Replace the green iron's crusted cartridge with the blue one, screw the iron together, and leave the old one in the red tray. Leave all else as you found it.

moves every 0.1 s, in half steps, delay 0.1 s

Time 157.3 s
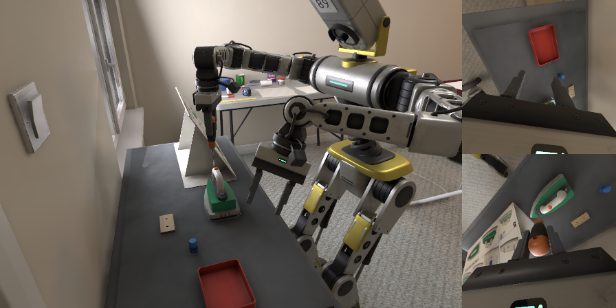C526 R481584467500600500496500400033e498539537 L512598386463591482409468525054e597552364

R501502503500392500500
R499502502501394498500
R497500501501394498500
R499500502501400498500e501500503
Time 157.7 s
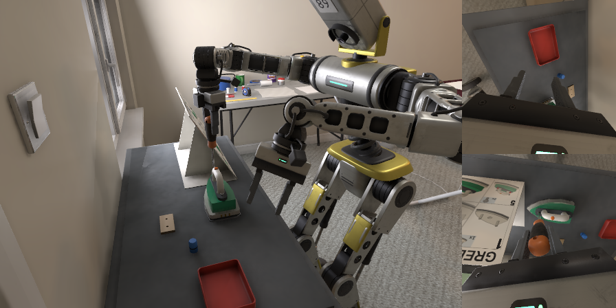C526 R480584468500600500570500429033e498541537 L512598386463591482409468525054e597552364

R499500502500438500500
R499500502500478500500
hold
hold
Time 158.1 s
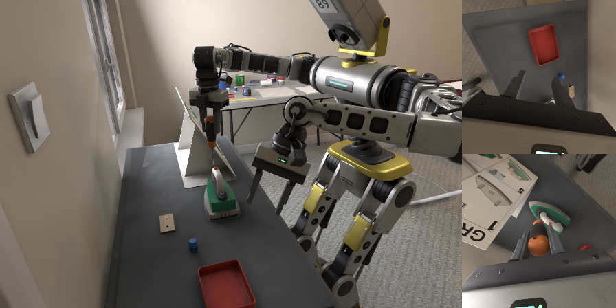C526 R480584468500600500587500451033e498541537 L512598386463591482409468525054e597552364

R500490500 L493502510504486500496
R502476501 L488502521507470499500
R507462508499502502500 L486502527507464499500
R514452517496504505500 L488504527509464500500e460490515
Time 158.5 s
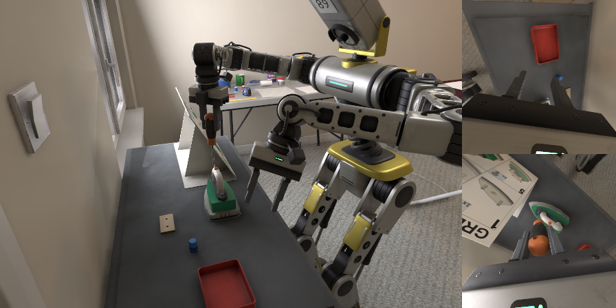C526 R481580469499600500587501450033e498539537 L509598389467592480406468507050e591552366

R528448535494504508500 L489504526509464500500e466494513
R540450548492504514500 L487502525508464501500e465498515
R548452554488504517500 L489504526508464501500
R554454555488502517500 L489502526507466499500
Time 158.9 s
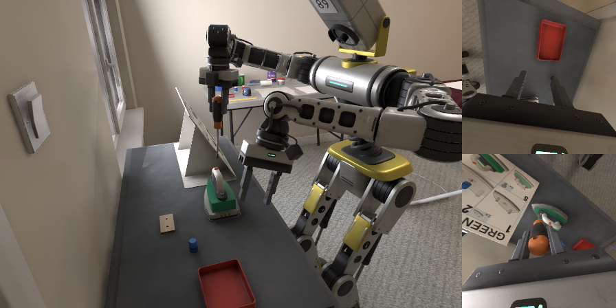C526 R489569478489599493585506448033e500535551 L507599395472593477408468478050e583551369

R559452550487500518500 L489502526509466500500
R558452546487496520500 L489504526508464501500
R556452541487494520500 L489504524508464501500
R552456536487492518500e526480549 L488502523508466501500
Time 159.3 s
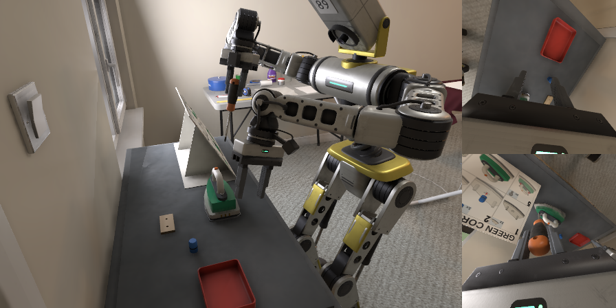C526 R501558488474595483585513448033e505532565 L504600400478595477417470452050e576552373

R543464526491492516500 L489502524506466501500
R532474517494494513500 L489502524506464501500
R516486509498496505500 L489504524506464501500
L489502524508464501500
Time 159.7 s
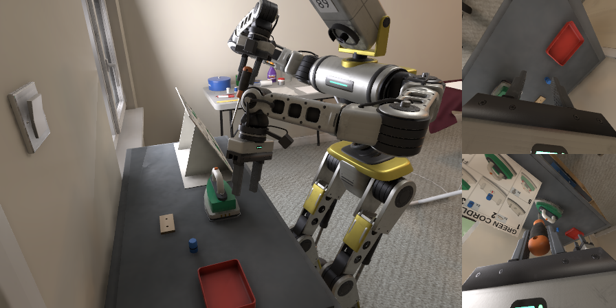C526 R509553493467591477585519452033e509529570 L502600406484596477434472430050e570552377

R500500500 L489500524508464501500
L489500524505466502500
L489502524505466502500
L489502524508464501500
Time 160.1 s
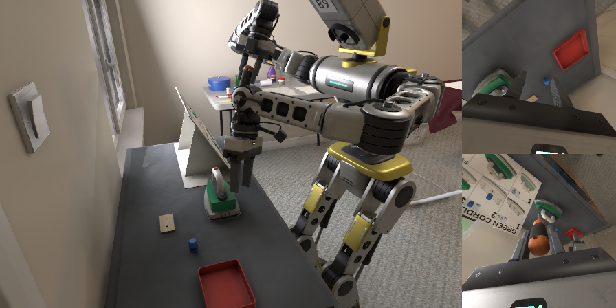C526 R509553493467591477586519452033e509529570 L500600411489597478455476414050e565553382

L490500522508464501500
L492500523506464501500
L491502525506464501500
L490502522506466501500
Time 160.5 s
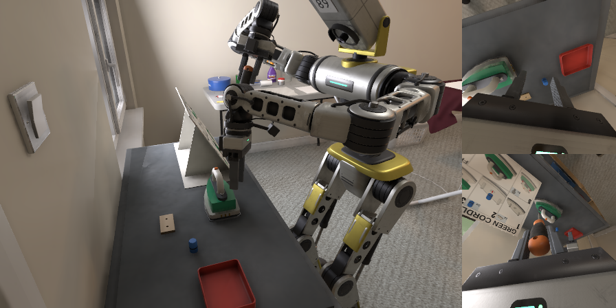C526 R509553493467591477586519452033e509529570 L497601416494598481481480404050e560554386

L491500520505466502500e485494519
L492498523505464502500
L492498523506464501500
L490500522506464501500
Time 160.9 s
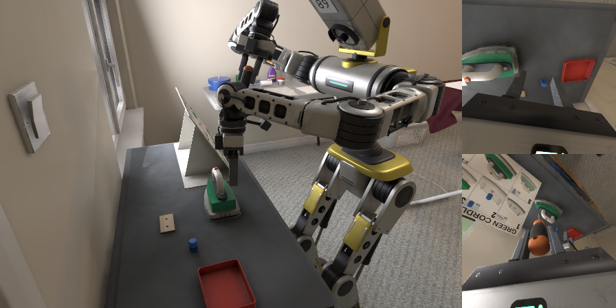C526 R509553493467591477586519452033e509529570 L496600421498599484508485402050e557554390

L490500522506464501500
L492500523506466501500
L492500523506466501500
L491498520506464501500
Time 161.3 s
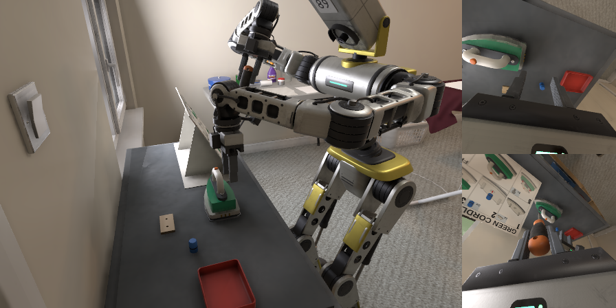C526 R509553493467591477586519452033e509529570 L494600426501599489535489407050e554555394

L493498521506464501500
L493498521504464500500
L492498523506466501500
L492498523506466501500
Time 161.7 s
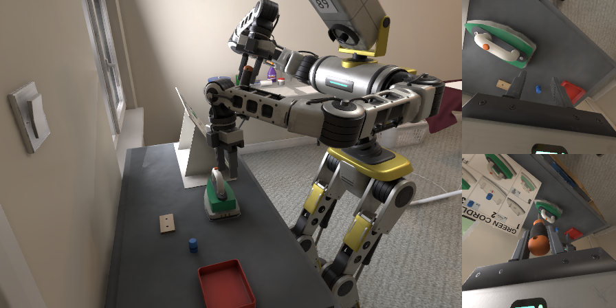C526 R509553493467591477586519452033e509529570 L492600431503600494559493419050e552556398

L493500521507464499500
L491500520507464499500
L491498520506464501500e493496510
L493496521506464501500
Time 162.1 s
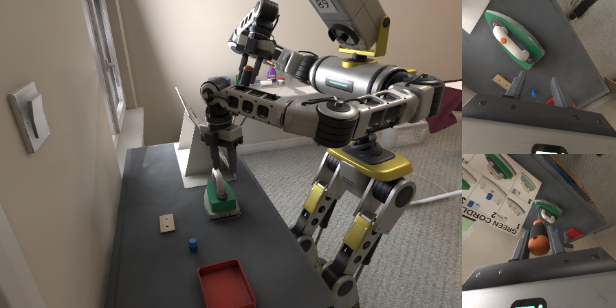C526 R509553493467591477586518452033e509529570 L490600435505600501579497439050e550556401

L494496519506464501500
L493498521507466499500
L491498520509466500500
L491498520509464500500
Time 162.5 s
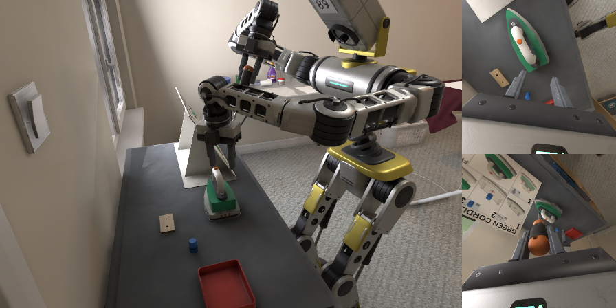C526 R509553493467591477586519452033e509529570 L488599440504600507592499462050e549557403

L494498519507464499500
L494498519506466501500
L492498518508466501500
L492498518509464500500
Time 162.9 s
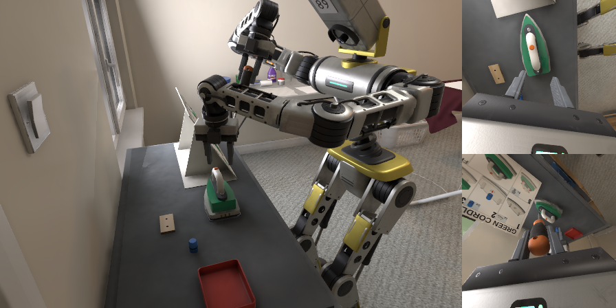C526 R509553493467591477586519452033e509529570 L487599444501599514599501488050e549558403

L494500519507464499500
L494500519506466501500
L494504519508466501500e502502495
L493508516509470500500
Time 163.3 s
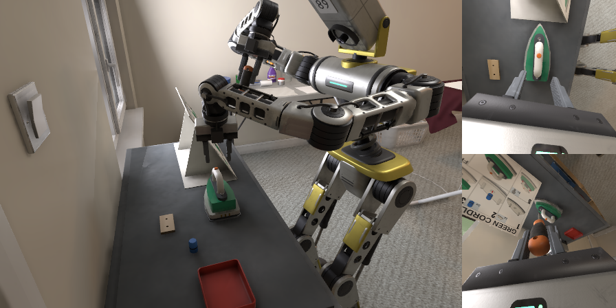C526 R509553493467591477586519452033e509529570 L485599448497598519599500515050e549559403

L496506509506482501500
L498502504502494501500
hold
hold
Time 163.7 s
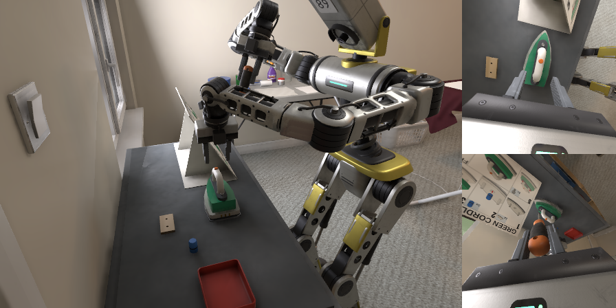C526 R509553493467591477586519452033e509529570 L485600449495598522597500523050e549560403

L499526506
L499554513
L498568514
L498568514
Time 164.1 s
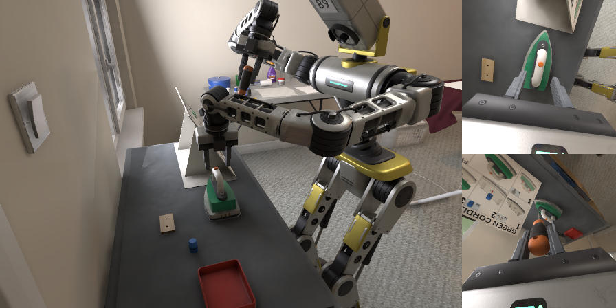C526 R509553493467591477586518452033e509529570 L484609451495598521597500523050e549565404

L499554513
L499536508
L498518504
hold
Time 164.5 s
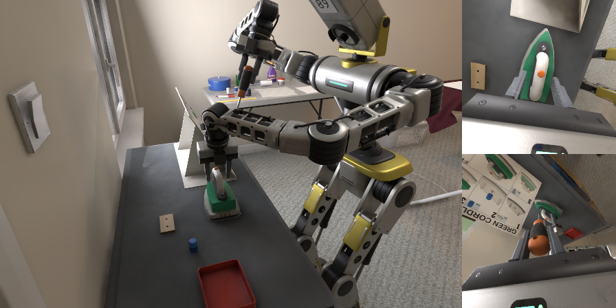C526 R509553493467591477586519452033e509529570 L484618453495598521597500523050e549570406

L500500500
L500500500500498500460
L500500500500498500460
L500500500500500500462
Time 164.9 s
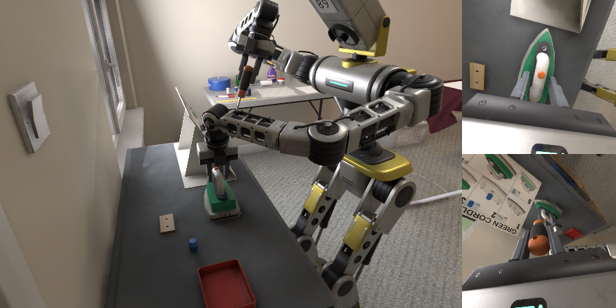C526 R509553493467591477586519452033e509529570 L484618453495598521597500524020e549570406

hold
hold
L500496500
L501492498
L500488500
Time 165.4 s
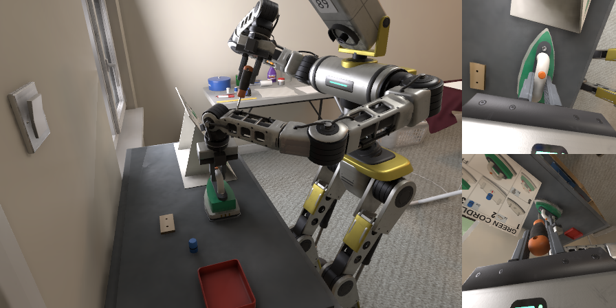C526 R509553493467591477586519452033e509529570 L484617453495598521597500524020e549569406

L500490500
L500490500
L500490500
hold
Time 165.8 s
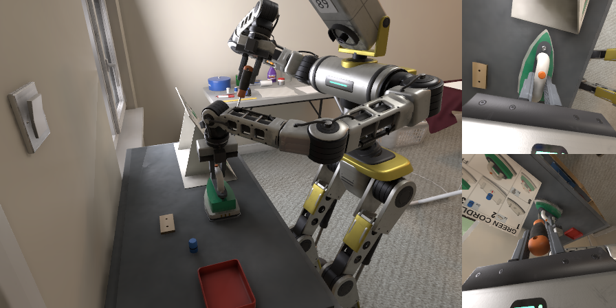C526 R509553493467591477586519452033e509529570 L484615453495598521597500524020e549568406

hold
hold
L516480503501498498500
L536464507502498495500
L563474515504496491500e517498466
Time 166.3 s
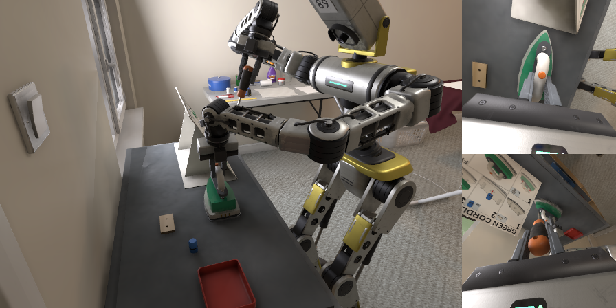C526 R508553493467591477586518452033e509529570 L486612454496598522597499525020e550568403

L584498522503496488500e524510460
L586526528501498494500
L576550532499502502500
L556568532499506506500
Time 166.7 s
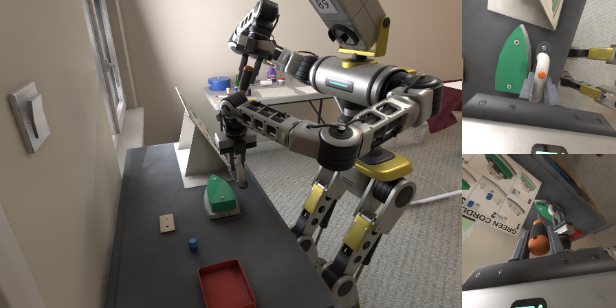C526 R509553493467591477586518452033e509529570 L503614459499597523596494526020e555573396

L536574527497506507500
L519566515498504505500
L508552506498502504500
L502534501
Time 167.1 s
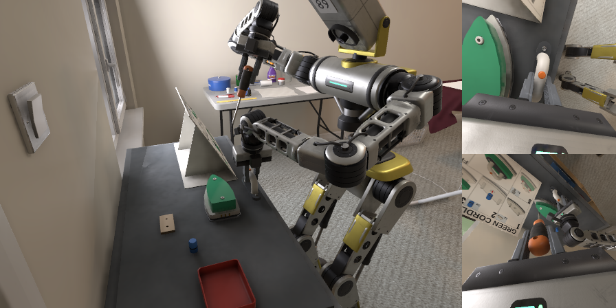C526 R509553493467591477586518452033e509529570 L510629464496598521597499523020e558580396

L500518500
L500508500
L500502500
hold
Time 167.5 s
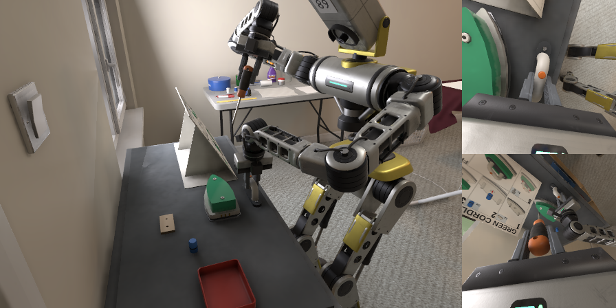C526 R509553493467591477586519452033e509529570 L510632464495598521597500523020e559582396

L500500500500500500500
L500500500500500500530
hold
hold
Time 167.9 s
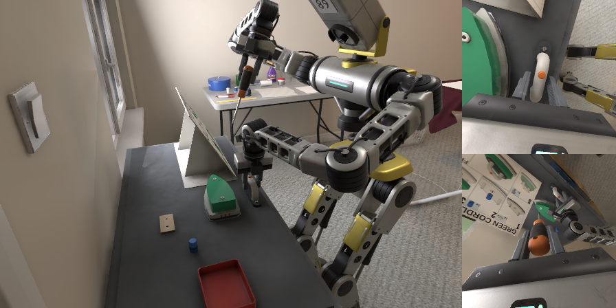C526 R509553493467591477586519452033e509529570 L510633464495598521597500523050e559582396

hold
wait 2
L501474494
L499446488e495466487
L486432483498498499500
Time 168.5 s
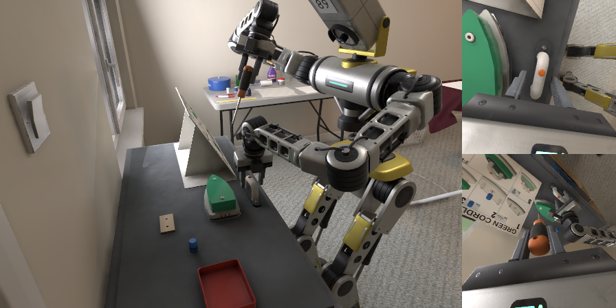C526 R509553493467591477586519452033e509529570 L510627462495598521597500523050e558578395

L469434477496494498500
L442456468496494498500
L424480459496496498540
L419486455500500500540
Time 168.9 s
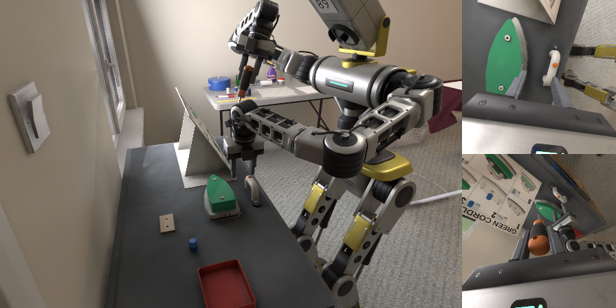C526 R509553493467591477586519452033e509529570 L499617455496598519596499527058e554571397

L427484457501504503540
L446490465503504503513
L463498475504504502500
L480502487
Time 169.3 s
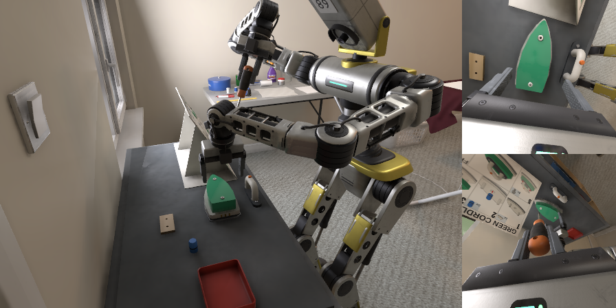C526 R509553493467591477586519452033e509529570 L486615448496598521597499524102e551569401

hold
hold
hold
L498528505
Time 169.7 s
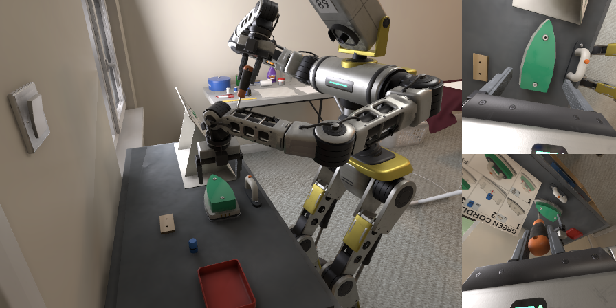C526 R509553493467591477586519452033e509529570 L485615447495598521597499524102e551569401

L497556512
L498570514e503530512
L497566516e500524515
L497552512
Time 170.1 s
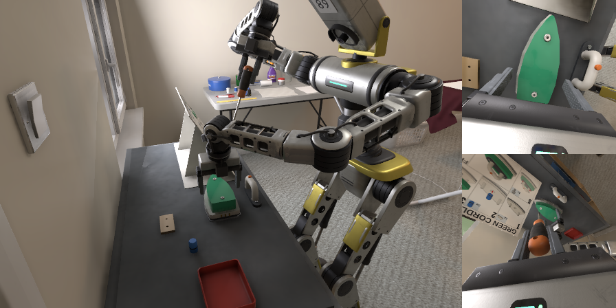C526 R509553493467591477586519452033e509529570 L485628450496598521597499524102e551574405

L497538507
L498520504
hold
hold
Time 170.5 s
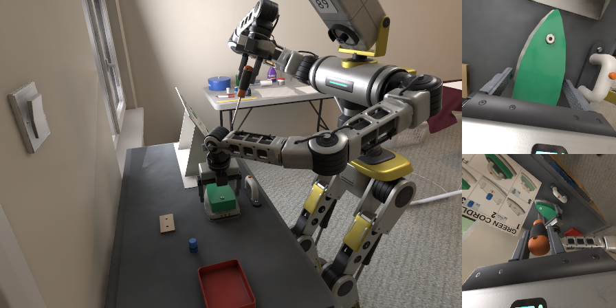C526 R509553493467591477586519452033e509529570 L484633451495598521597500524102e551577406

L501500498502498501460
L500500500502500501460
L500500500500500500460
L500500500499500502490
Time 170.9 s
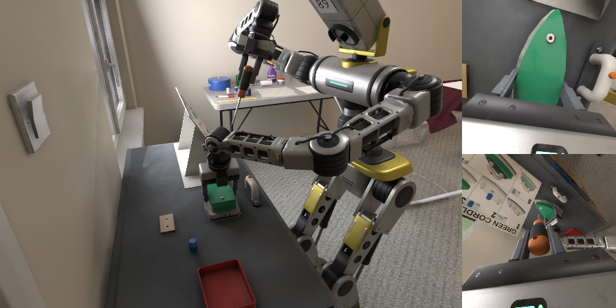C526 R509553493467591477586519452033e509529570 L484633451495598522597500524079e551577406

L500500500499500502490
L500500500500500500490
hold
hold
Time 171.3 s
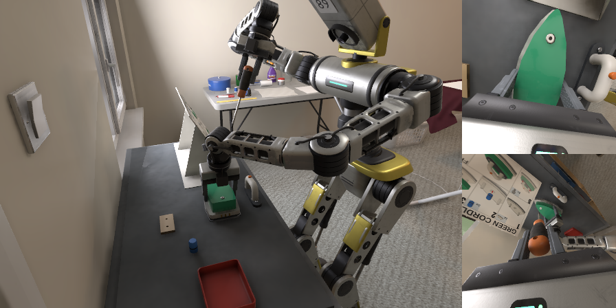C526 R509553493467591477586519452033e509529570 L484633451495598522597500524078e551577406

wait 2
L500492500
L500484500
L500464500
L500446500
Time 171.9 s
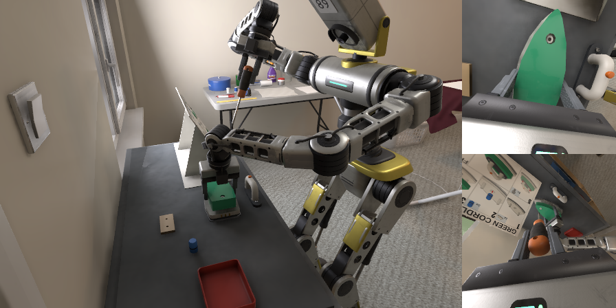C526 R509553493467591477586518452033e509529570 L484630451495598521597500524078e551575405

L500422500
L505412494
L525430469507500499500e521472453
L548462442513500499500
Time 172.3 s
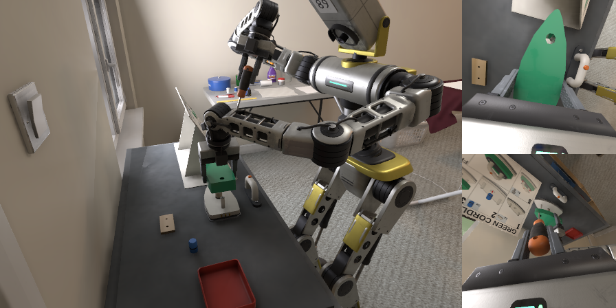C526 R508553493467591476586518452033e509529570 L487613449494597523597500524078e552568400

L559494426515500500500
L564516421513502499500
L561528422509502500500
L559538421
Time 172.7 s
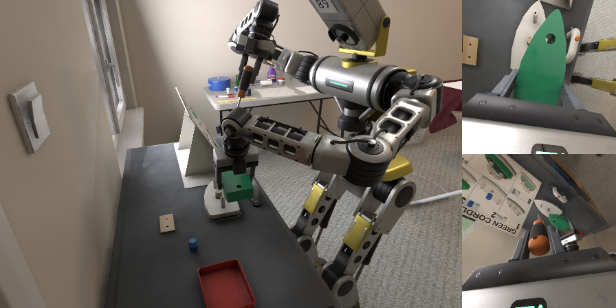C526 R509553493467591476586518452033e509529570 L498614434494595532597498523078e563572386

L557546422496500498500
L553554425492500499500e562508460
L544564432486500498500
L535570441483500499500
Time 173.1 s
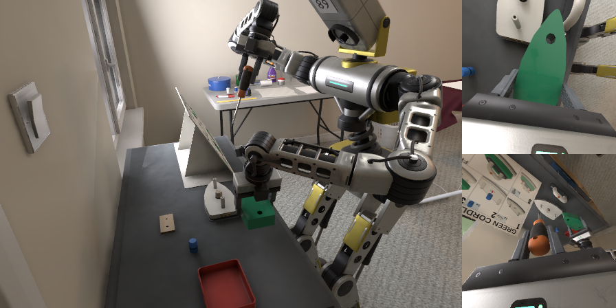C526 R509553493467591477586519452033e509529570 L511627415494596527597499523078e581576374

L520564465
L508554486496500500500
L502536496
L500520500
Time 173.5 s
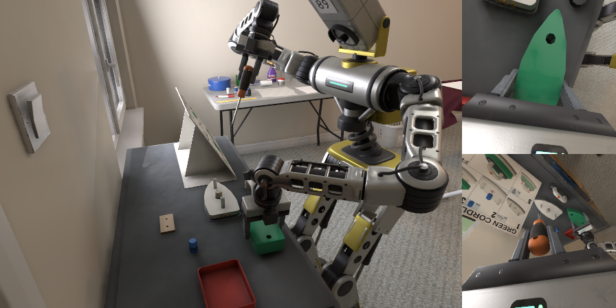C526 R509553493467591477586519452033e509529570 L514638411495598521597500523078e584580373

hold
hold
hold
L500500500500500500523
hold
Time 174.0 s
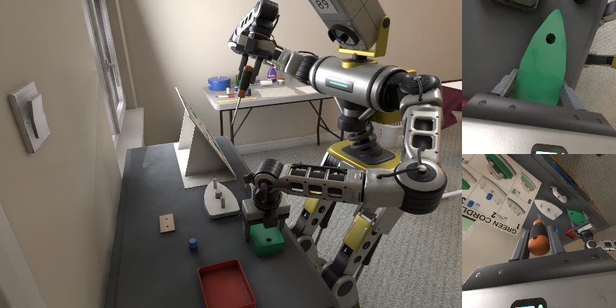C526 R509553493467591477586519452033e509529570 L514639411495598521597500523081e584580373

hold
hold
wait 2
L501472494
L500442491
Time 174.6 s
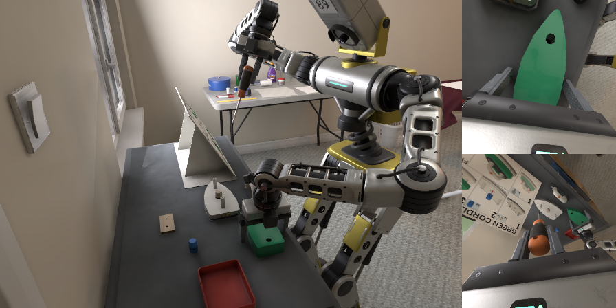C526 R509553493467591477586519452033e509529570 L514639411495598521597500523101e584580373

L487432510502492505500
L471438535504482511500
L456454555507474514500e476490509
L450472567509470515460
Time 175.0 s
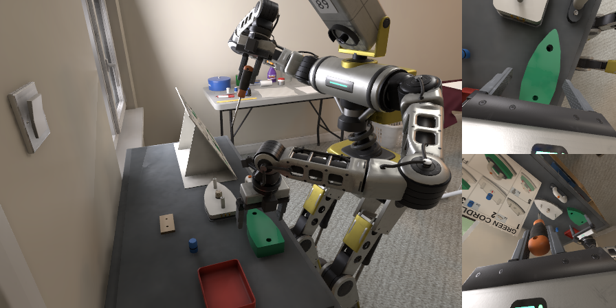C526 R509553493467591477586519452033e509529570 L510625415487597523595505532101e582576373

L453482571509466515460
L457486566510466513460
L463486562510466511500
L469486560511466509500
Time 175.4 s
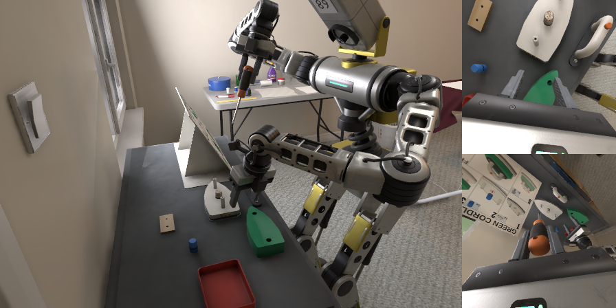C526 R509553493467591477586519452033e509529570 L500621429472593524583511555047e575578378

L474488552510470507500e481554542
L481490542508476506500e491608573
L486494535509476504500e497626599
L485494537514470504500e499616620
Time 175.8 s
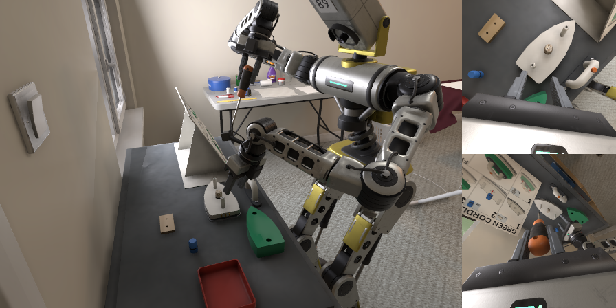C526 R509553493467591477586519452033e509529570 L495618441462589524568510572047e572597393

L485494539516468503500e500594632
L487502538514470502500e503568622
L489508530513474501500e507544597
L493506516e504522554
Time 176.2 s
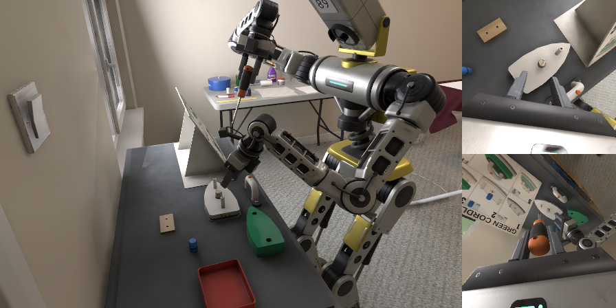C526 R509553493467591477586519452033e509529570 L492618449455586525550501587047e573613418

L498502505500496500500
hold
hold
L490522507e505510524
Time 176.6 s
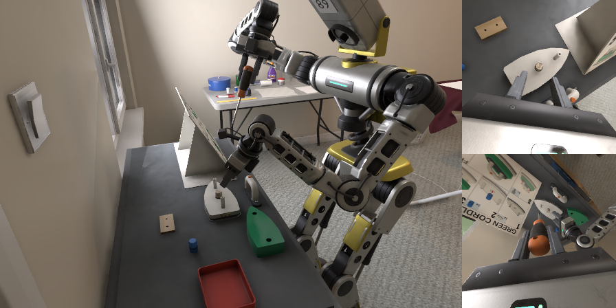C526 R509553493467591477586519452033e509529570 L491618450454585524546500589047e572614421

L477546512e509516548
L470556517e508514550
L471554516e503506532
L477544512
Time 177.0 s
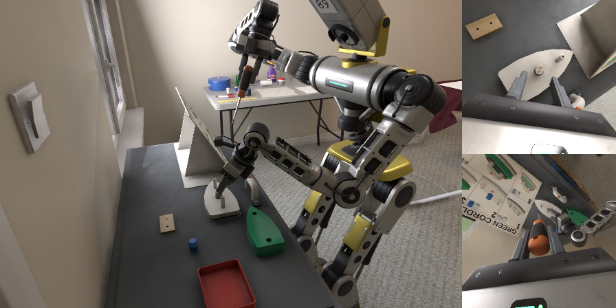C526 R509553493467591477586519452033e509529570 L486628453454585524547500588047e573616430

L485528509
L493514506
hold
hold
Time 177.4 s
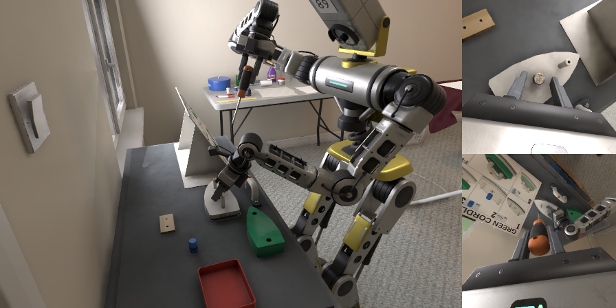C526 R509553493467591477586519452033e509529570 L483633454454586524546500589047e574616431

L500498500501500503460
L500498500502500501460
L498500499500500500471
hold
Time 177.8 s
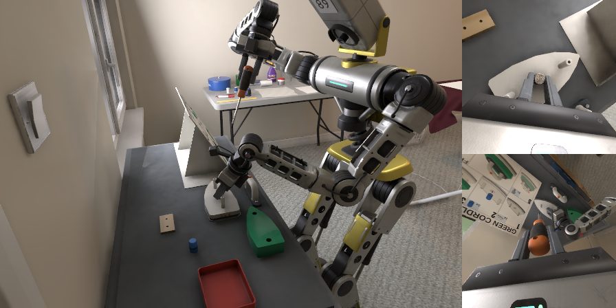C526 R509553493467591477586519452033e509529570 L483633454454585525547500589020e574616431

L500498500
L500494500
L500490500
L500484500
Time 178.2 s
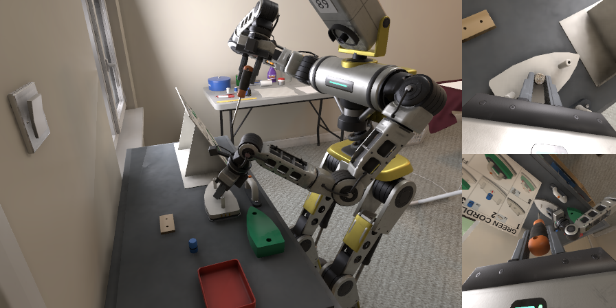C526 R509553493467591477586519452033e509529570 L483632454453585524547500589020e573616431

L500482500
L500482500
L500482500
hold
